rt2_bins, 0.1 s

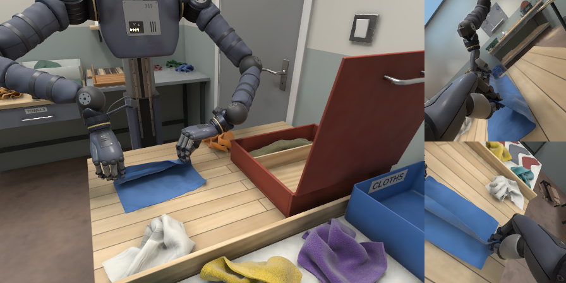R 485 -181 870, -18 4 -98, 98 11 -17, 0, tips 15 43 124, 23 51 126, 2 47 125, -12 47 122, -28 49 109. L 463 21 871, 5 -47 -88, 9 88 -46, 0, tips 13 -43 123, 22 -49 125, 5 -50 127, -12 -47 122, -28 -49 109. Base. Camera 1165 -195 1304, -81 37 -46, 41 91 1

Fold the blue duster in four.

0 134 129 125 127 131 128 253 128 128 128 128 128 128 128 128 128 128 128 128 128 128 128 133 129 126 128 129 130 255 128 128 128 128 128 128 128 128 128 128 128 128 128 128 128 128 128 128
